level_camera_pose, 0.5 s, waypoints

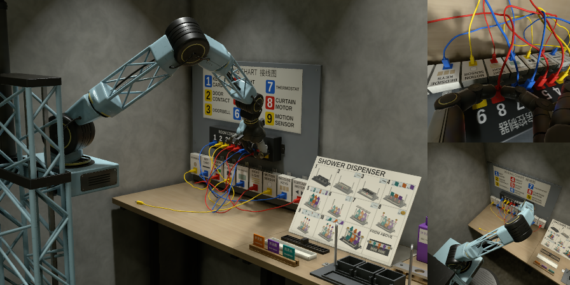R 165 470 2242, 11 85 52, -65 -34 68, 7, tips 0 -17 158, 30 126 156, 0 13 159, -30 125 157. Base. Camera 700, 0 18 98, 100 0 0
R541618810511585552435466568007t500500500i500500500m500500500r500500500 B500500500

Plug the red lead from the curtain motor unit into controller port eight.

R542618811511585552435466568000t500517489m500474484r500502498
